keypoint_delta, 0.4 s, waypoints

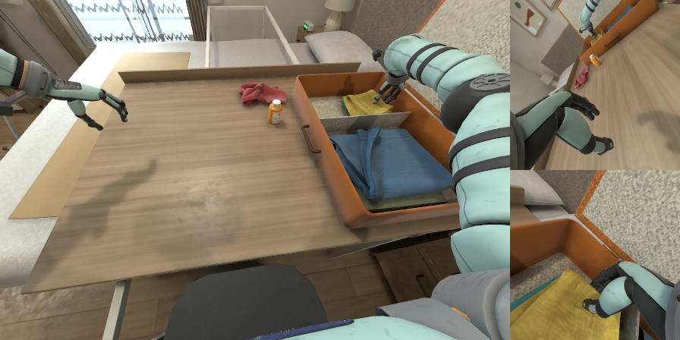R 475 375 567, -13 98 13, 97 10 21, 15, tips 11 27 104, 18 54 105, 3 55 105. L -354 299 337, 3 100 2, -80 4 -60, 44, tips 12 -11 105, 18 -67 106, 4 -68 105. Base. Head -9 46. Camera 433, 2 83 55, 100 -3 0

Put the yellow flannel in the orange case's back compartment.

R500501500490498497512500502t503491501i500504500m500503500 L500500500t500500500i500500500m500500500 B500500500
